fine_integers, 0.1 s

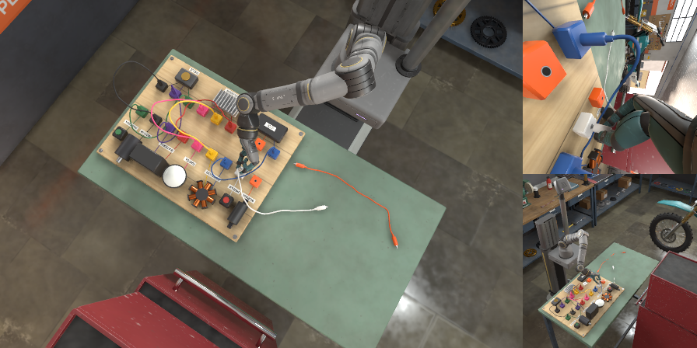R 575 -133 49, 66 -22 -72, 37 92 6, 0, tips 13 31 104, 13 50 106, 6 38 53. Base. Camera 787 74 1159, -20 -12 -97, -53 85 0
57516,-13252,4872,4837,23208,-1091,45,1258,3069,10365,1298,4965,10619,577,3784,5261,0,0,0

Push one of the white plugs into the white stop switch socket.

57438,-13413,4368,3917,23360,-717,0,1642,4953,9572,1693,2689,9629,575,3789,5257,-3,12,-1
